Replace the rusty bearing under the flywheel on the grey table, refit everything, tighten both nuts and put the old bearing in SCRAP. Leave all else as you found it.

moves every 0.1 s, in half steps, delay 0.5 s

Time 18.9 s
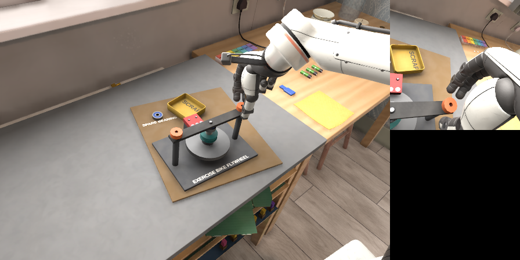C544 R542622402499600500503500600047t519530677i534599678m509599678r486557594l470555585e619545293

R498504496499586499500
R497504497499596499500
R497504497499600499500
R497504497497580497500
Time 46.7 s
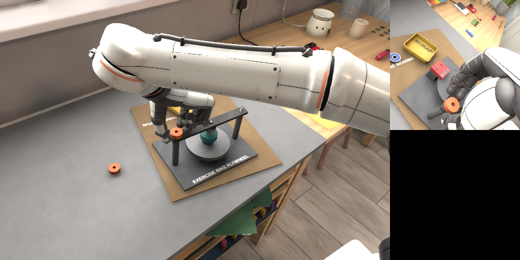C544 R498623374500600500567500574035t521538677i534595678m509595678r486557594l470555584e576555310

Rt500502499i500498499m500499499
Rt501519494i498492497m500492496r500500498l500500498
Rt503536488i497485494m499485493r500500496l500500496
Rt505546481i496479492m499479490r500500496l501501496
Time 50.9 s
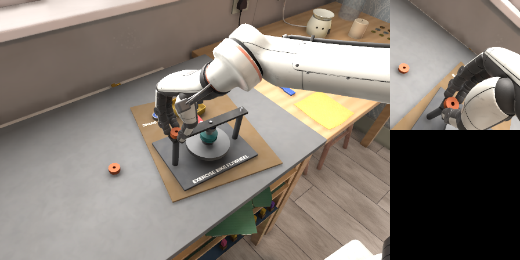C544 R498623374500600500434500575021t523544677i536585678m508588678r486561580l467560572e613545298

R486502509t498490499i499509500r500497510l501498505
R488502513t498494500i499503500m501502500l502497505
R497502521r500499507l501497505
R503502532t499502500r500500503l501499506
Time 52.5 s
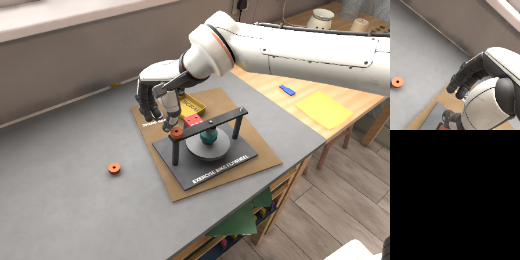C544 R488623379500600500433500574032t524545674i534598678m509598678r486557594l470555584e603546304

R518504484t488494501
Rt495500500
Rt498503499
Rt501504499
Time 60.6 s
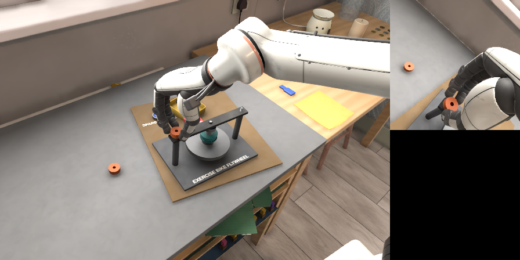C544 R498623374501600500420501560020t522544677i534586678m509585678r486560580l469559572e612545298

R497500500499444501500
R497500500499442501500
R497500500500434500500
R497500500500426500500
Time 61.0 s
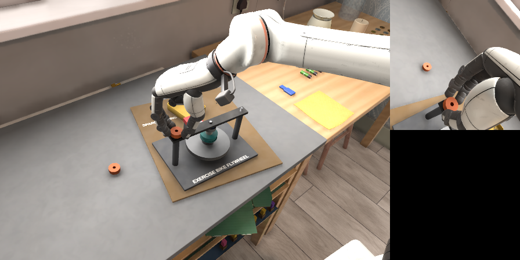C544 R498623374501600501403501525021t521544676i534586678m509586678r486561579l469559572e609546301

R497500500499420499500
R497500500499414499500
R497500500499414499500
R497500500497436497500
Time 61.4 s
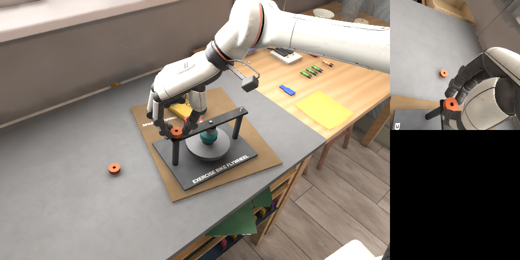C544 R498623374500600501402501480021t521544677i534586678m509585678r486561579l469559572e602547309

R497500500497460497500
R497500497499480499500
R497500497499494499500
hold
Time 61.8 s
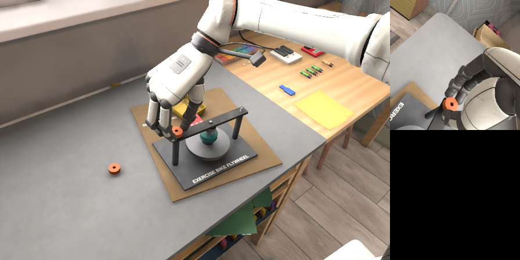C544 R498623374499600502432501427021t521544676i534586678m509585678r486561579l469559572e589553324

hold
R499498499
R499494499
R497492497
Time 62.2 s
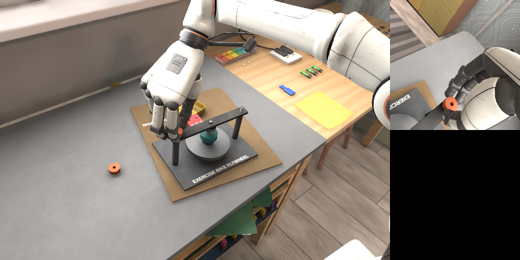C544 R498623374500600500447500415020t521544676i534587678m509585678r486561579l469559572e584557328

R500502497
hold
hold
hold
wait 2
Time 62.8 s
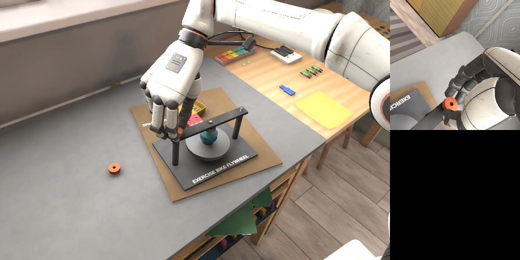C544 R498622375500600500447500415020t521544676i534587678m509585678r486561579l469559572e583557329

R497500497m500495497
R499500499t499506499i499496499m500497499
R500500497500498500500t499500500i500501500m500500501
Rt500499500m500501500
R500502497501498499500t500498500i500501500m500501500
R500500497501498499500t500498500i500502500m500502499
R500498497500500500500t500497500i500503500m500503500
R500498497500514500500t500492500i500510499m500511499r500499502l500499502
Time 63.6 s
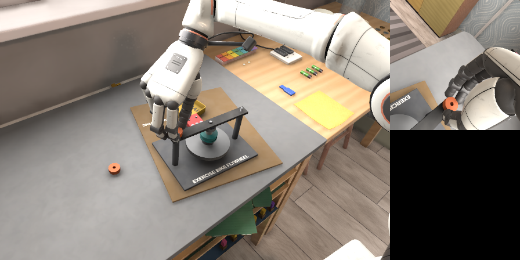C544 R498622375500600500447500415022t521544677i534588678m509587678r486561579l469559572e583557329

R500498497500528500500i500508500m500510500r500497509l501497508
R500496494500536500500t501495500m500507500r500498506l501498506
R501498496501538501500r500499504l501498508
R500500497501538501500r500498505l501499506
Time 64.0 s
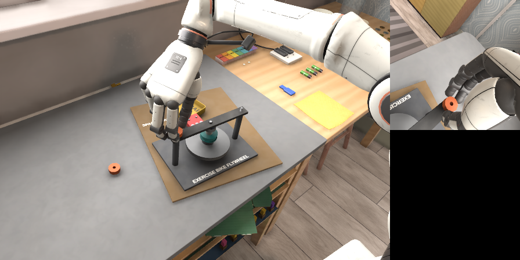C544 R498622375500600500448500415027t521542677i534590679m509589678r486561579l469559572e583557329

R500500497501540501500r500497505
R500500497501556501500r500498504
R501500496501574501500r500500503
R500500494501578501500r500501502l500500501
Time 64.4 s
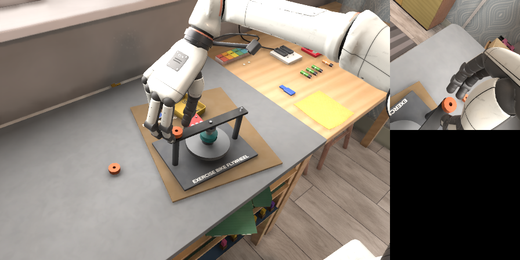C544 R498621375501600500429500430042t521535677i534599679m509598678r486558586l469557579e589553324

R498500496503572503500r500501502
R498500496503566503500
R500502497501560501500
R500502494503556500500
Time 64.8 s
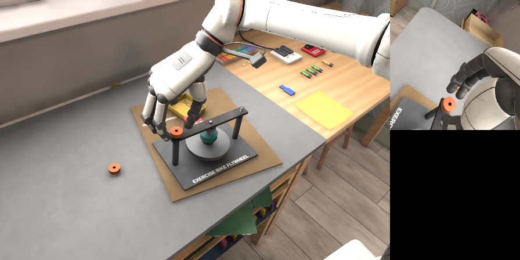C544 R499621375501600499406501465043t521535677i534599679m509598678r486556592l470556584e598548314

R500502494503554500500
R500500494503552500500
R498502496503550500500
R498502496503550500500
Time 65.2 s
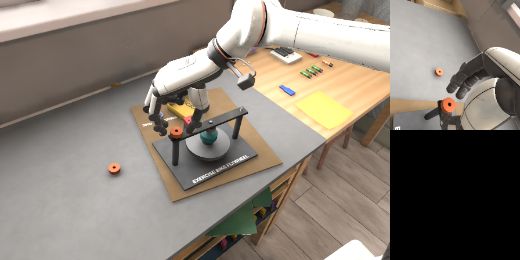C544 R498621375500600499401501515043t521535677i534599679m509598678r486557594l469556585e607546304

R498502496501550499500
R498502496501550499500
R497502494501552499500
R497502494501556499500
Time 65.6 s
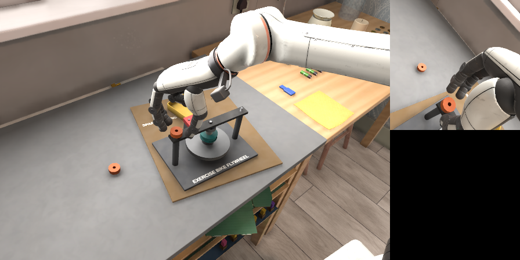C544 R499621375500600499415500552043t521535677i534599679m509598678r486557594l469556585e612545299

R498502496503566497500
R500504497501574496500
R498504496500582497500
R497504497500590497500
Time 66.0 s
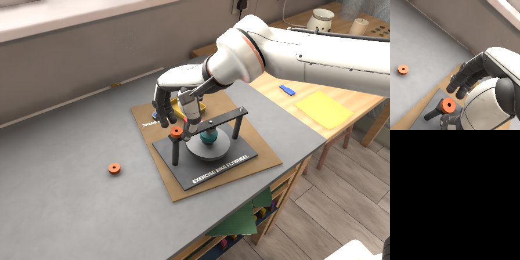C544 R498621375499600499440500580043t521535677i534599679m509598678r486557594l469556585e612545298

R497504497500590497500
R498504496498584496500
R498504496498566496500
R497506494498534496500
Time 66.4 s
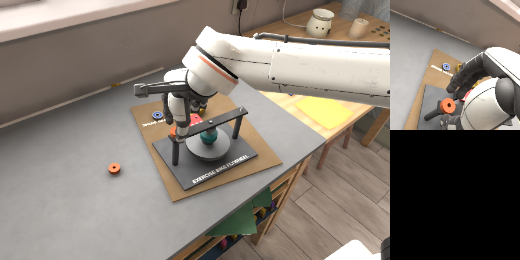C544 R499621375499600500491500600043t521535677i534599679m509598678r486557594l469556585e603546302

hold
R500502497500500497500
hold
hold
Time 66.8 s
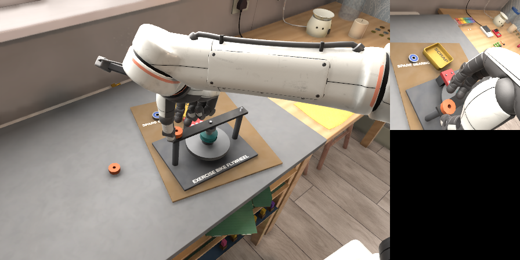C544 R498621375498600500550501587043t521535677i534599679m509598678r486557594l469556585e585551307

R498508496t500505500i499493500m500495500
R498512496
R500510497t500505500i500493499m500495500
R500504497t500504500i500493499m500495500
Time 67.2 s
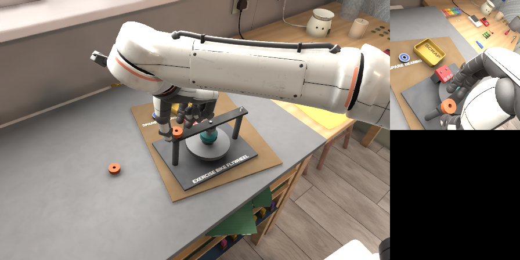C544 R498621375500600500553500585043t521535677i534599679m509598678r486557594l469556585e583552308

Rt500504500i500494500m500495500
Rt500501500m500495500
Rt500499500i500495500m500495500
Ri500499500m500495500
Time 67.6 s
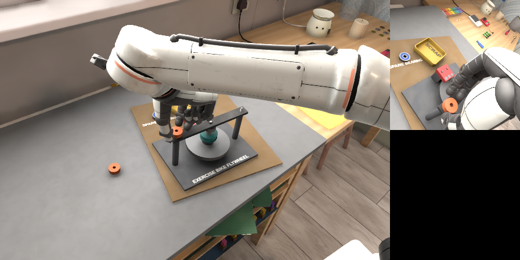C544 R498622375500600500553500585032t522539677i533592678m509594678r486557594l469556585e582552308

Rm500495500
Rm500494500
Rt500503499i500498499m500499499
Rt500508498i500495498m500497498r500501499l501500498
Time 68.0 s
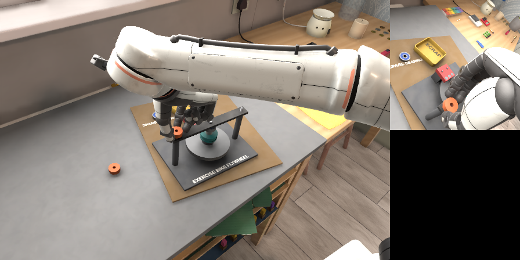C544 R498622375500600500553500585025t521540677i534586679m509588678r486557594l469556585e583552308

Rt501513497i499493498m500495497r500500496l501501496
Rt501513497
Rt501510498r500500496l501501496
Rr500500496l501501497
R500502497500492500500r500500496l501501497
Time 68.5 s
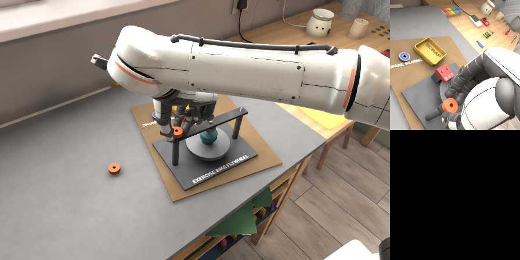C544 R498622375500600500553500585023t521541676i534585678m509584678r486557593l470556585e583552308

R498502496500478500500r500501496l500501497
R498500496500458500500r500501496l500501497
R499500499500440500500t500511498r500501496l500501497
R499500499501424501500t501512497i499493498r499501496l500501497
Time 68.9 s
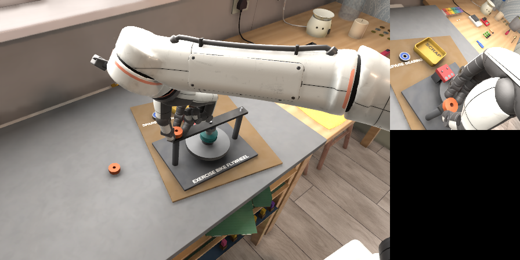C544 R498622375500600500553500585021t521542676i534585678m509584678r486557588l470557579e583552308

R499500499501412501500t501514496i499492497m500494497l500501497
R497500497500410503500t501515496r499502498
R497500497500422503500
R500500497502432504500i498492498r500502499l500500499
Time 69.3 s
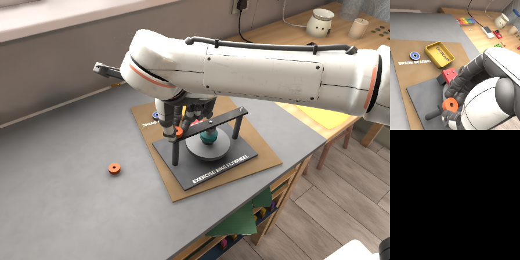C544 R498623375501600499526500597021t522542676i534585678m509583678r486558583l470558576e591549305

R500500497502436504500
R500500497502442504500
R499500499500446503500
R499500499500450503500
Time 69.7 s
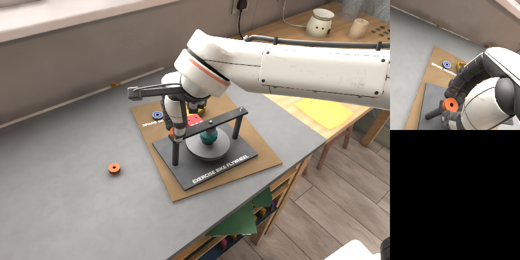C544 R498623375502600499464502593020t522542676i534584678m509583677r486559580l469559573e606546301

R497500497500450503500
R497500497500450503500
R499500499499450501500
R499500499499450501500
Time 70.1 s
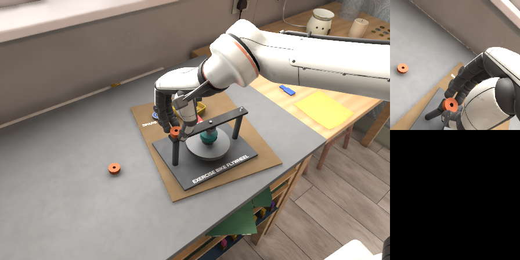C544 R498623375501600500427501568020t522542676i534584678m509583677r486560580l469559572e612545299

R497500497499448501500
R497500497499446501500
R499500499499438501500
R497500497499432501500
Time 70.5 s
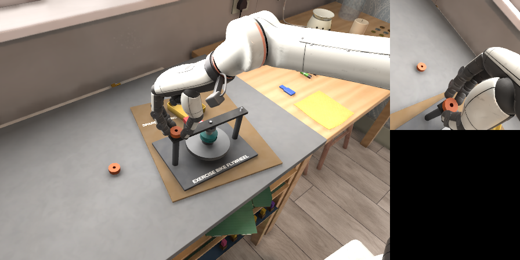C544 R498623375501600500407501536020t522542676i534584678m509583677r486560580l469559572e610545300

R497502497500428500500
R497502497499420499500
R497502497499416499500
R497502497497420500500
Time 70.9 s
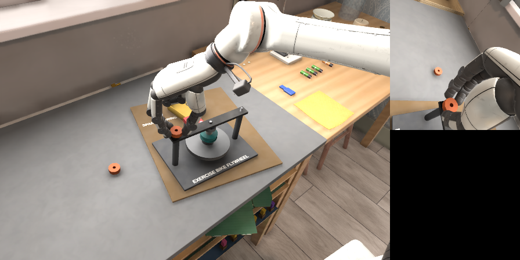C544 R498622374500600501400500495020t522542676i534584678m509583677r486560580l469559572e604546307

R498502496497426497500m499495498r499501499
R497502497497450497500
R497504497497480497500
hold
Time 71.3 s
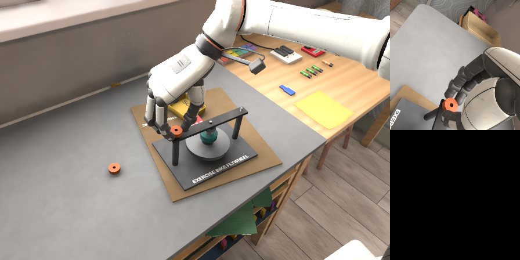C544 R497622374500600502420501441020t522542676i534584678m509583677r486560580l469559572e592551320

hold
Rt501512497i499493497m500498499
Rt501510498i499493498m500499500
R500500497
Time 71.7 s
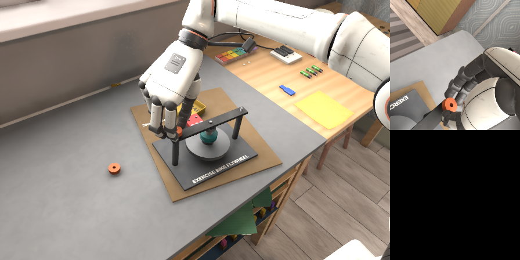C544 R497622374499600500447500415020t522542676i534584678m508583677r485561579l468559572e583557328

R500496497
R498492496
hold
hold
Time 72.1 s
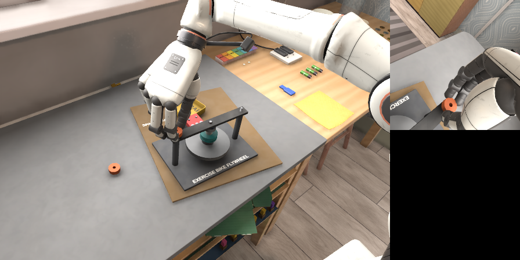C544 R497622374500600500447500415020t521542676i534585678m508583677r485561579l468559572e583557329

hold
hold
hold
hold
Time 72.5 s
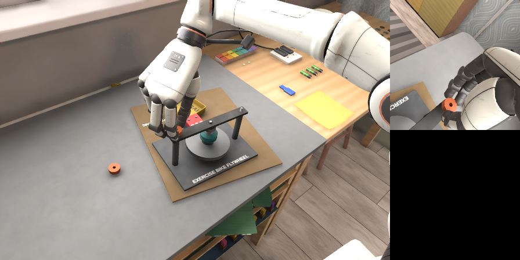C544 R497621374500600500447500415020t521542676i534585679m508583678r485561579l468559572e583557329

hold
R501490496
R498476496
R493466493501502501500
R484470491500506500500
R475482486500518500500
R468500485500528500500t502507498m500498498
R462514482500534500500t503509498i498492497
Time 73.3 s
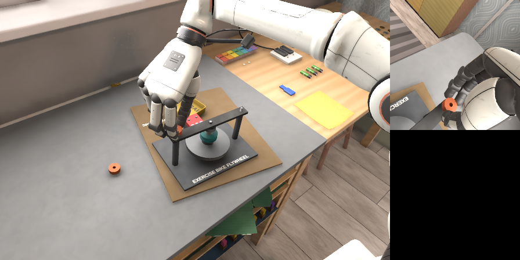C544 R497619374500600500447500415020t521542676i534585679m508583678r485561579l468559572e583557329

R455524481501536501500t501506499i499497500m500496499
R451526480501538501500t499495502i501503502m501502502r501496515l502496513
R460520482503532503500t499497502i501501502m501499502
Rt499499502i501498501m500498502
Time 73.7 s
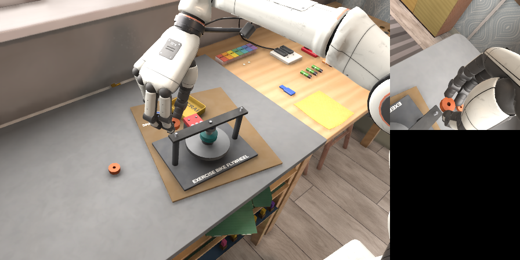C544 R493614372500600500439500421013t521547676i534582678m508581677r485561579l468559572e583556327

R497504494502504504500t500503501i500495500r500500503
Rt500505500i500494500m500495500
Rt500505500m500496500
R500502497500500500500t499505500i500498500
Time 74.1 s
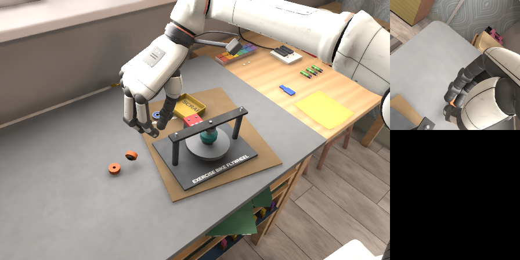C544 R484618369502600499420501440008t522550675i533579678m509580677r486558587l470556579e584554323

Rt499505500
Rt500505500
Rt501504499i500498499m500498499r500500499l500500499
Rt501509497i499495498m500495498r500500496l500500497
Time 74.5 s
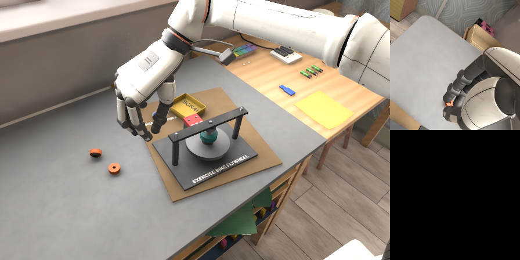C544 R483619368500600500418500443001t522552677i534574678m509576678r486557594l470555585e585554322

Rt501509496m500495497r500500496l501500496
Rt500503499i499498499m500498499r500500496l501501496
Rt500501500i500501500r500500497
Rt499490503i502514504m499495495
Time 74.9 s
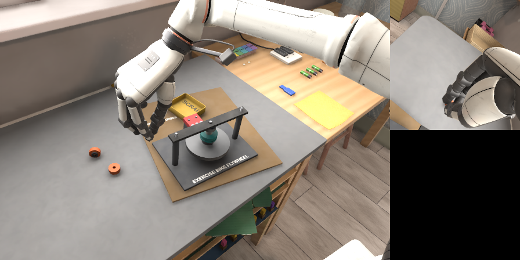C544 R483619369500600500418500443000t521558677i534573678m509574678r486557594l470555585e585554322

Rt500475505i500533506m497483473r499500500
Rt497447503i494555503m498483449r500500503l501500502
Rt501444499i491558496m500495440l500500502
Rt502456495i489541493r500500503l500500502
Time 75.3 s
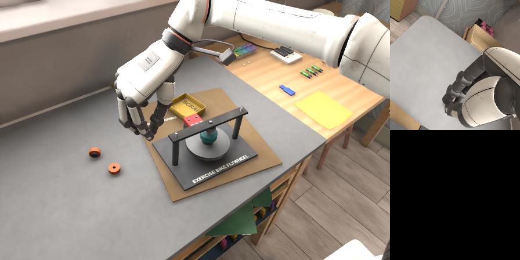C544 R483619369500600500418500443000t521558676i534572678m509572677r486557589l470556581e585554322

Rt502474494i492521494m502505484r500500503l500500503
Rm501503495l500500502
Rm501502496l500499502
R497502497t499506501i499496501
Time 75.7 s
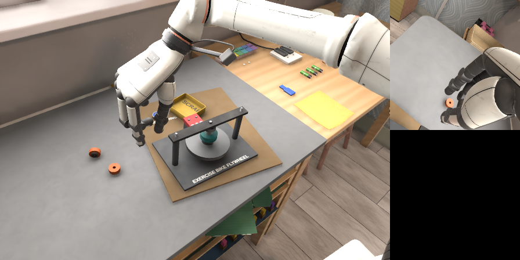C544 R483619369500600500418500443043t520521682i532617684m506554637r486557590l471556581e585554322

R490506499500504500500t500513501i500489501
R482512502500506500500t500517501i500488501
R475518507501508499500t500513500i500489499
R472520510501512499500t500512500i500490499
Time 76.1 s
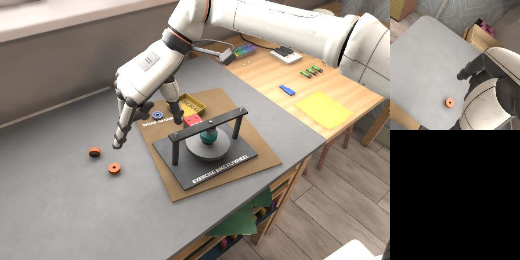C544 R483619369500600500418500443097t522486675i522647677m509560608r486557593l470556584e585554322

R469520510501512501500t500514500i500488500
R469520510501512501500t500514500i500486500
R469520510501512501500t500512500i500486500
R468520511501512501500t500510500i500487500
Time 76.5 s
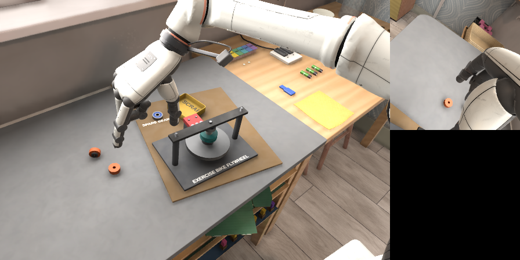C544 R480620369500600500416500445076t522500676i522635678m509561606r486557594l470555585e583555323

R469520510501512501500t500509500i500488500
R469520510501512501500t500509500i500488500
R469520510500512503500t500509500i500489500
R469520510500512503500t500509500i500496500
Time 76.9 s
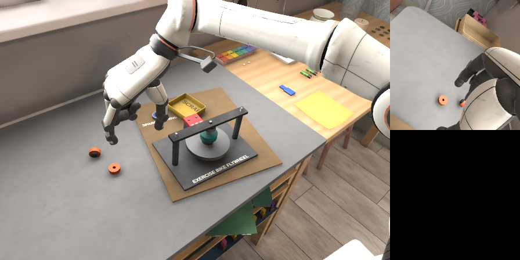C544 R474624372501600500412501453053t522516676i522619678m509561606r486557594l470555585e579557325

R469522510501510501500t500503500i500496500
R469520510501510501500t500503500
R469520510501512501500i500496500m500501499
R469520510501512501500t500501500i500499500m500501500
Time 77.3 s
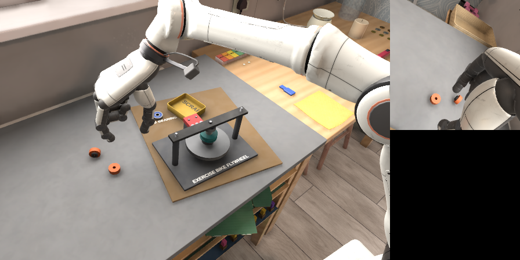C544 R467628375501600500408501461034t522528676i522603678m509561606r486557594l470555585e576560327

R469520510501512501500t500503500i500497500
R469520510501512501500t500509498i500492498m500500497r500501497l500501497
R469520510501512501500t500501500i499500500m500500501r499500500l501500500
R471520508501512501500t500498500l500500501
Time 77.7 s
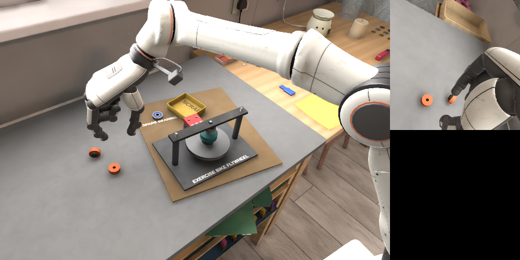C544 R460632378501600499405501469025t521533677i522599678m509561605r486557594l470555585e571563329

R475518507501510501500t500495501r500500502
R479514505501508501500
R489508503
R496502499
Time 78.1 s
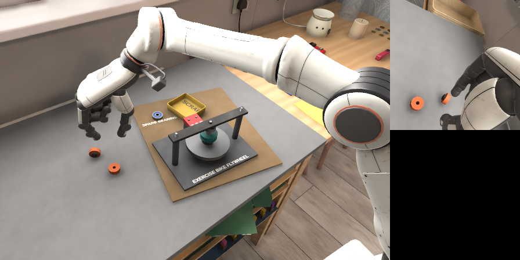C544 R453636381501600500402501478017t522539676i522593677m509562603r486557592l470556583e567567331

hold
hold
hold
R492508490500498500500
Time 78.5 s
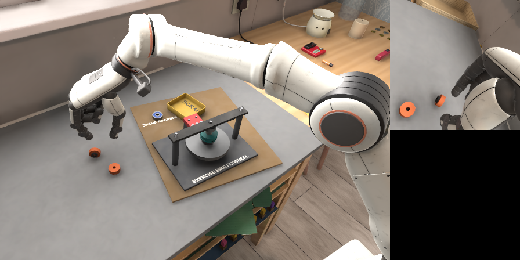C544 R448640383501600500401501485023t521535676i521598678m509562606r486557594l470555585e564569332

R485516487500496500500
R479528481500494500500
R478538483500492500500
R485548487
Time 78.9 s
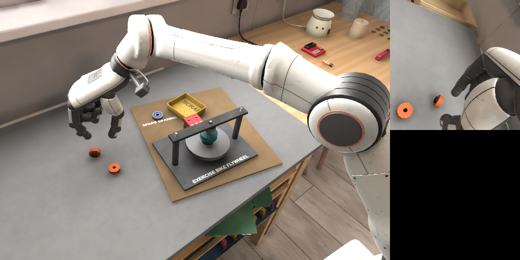C544 R448639383500600500401500485024t521535676i521598678m509562606r486557594l470555585e565569332

R495554493
R500540497501500501500
R501524499
R500510497
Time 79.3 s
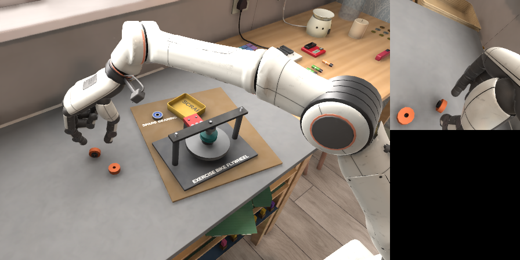C544 R444645380500600500402500480024t521535676i521598678m509562606r486557594l470555585e561572332

hold
hold
Rt500504500i500498500
Rt500506500i500495500
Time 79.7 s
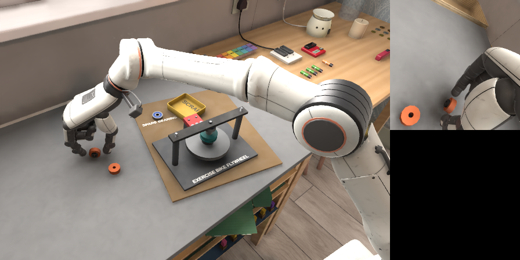C544 R444653380500600500402500479024t521535676i521598678m509562606r486557594l470555585e560573333

hold
Rt500504500i500495500
Rt500504500i500495500
Ri500495500
Rt499504500i500495500
Rt499500500i500498500
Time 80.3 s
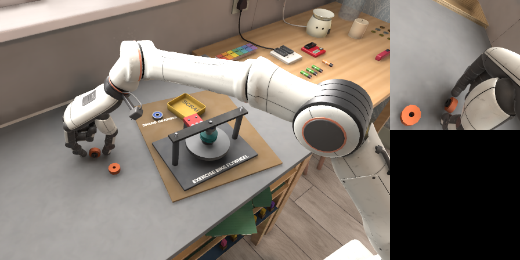C544 R443653380500600500402500480018t521539677i521595678m509562606r486557594l470555585e560573333

Rt501505498i501494498m500500498r500500498l501500498
Rt502511497i502488496m500499495r500500496l501500496
Rt502515496i502486496r500500496
Rm500500495r500500496l501501496
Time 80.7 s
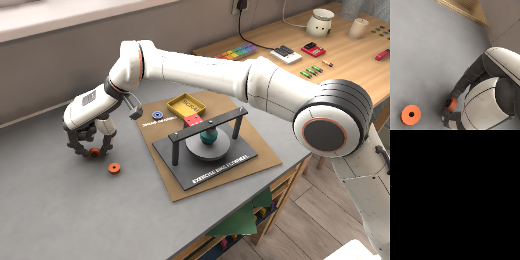C544 R443653380500600500402500480012t522543677i522590678m509562606r486557594l470555585e560573333

R500500497t501515496m500500495r500500496l501501496
R500490497i502487496r500500496
R498480493m500500496r500501496l500501497
R493474480500506500500m500500496r499501496l500501497
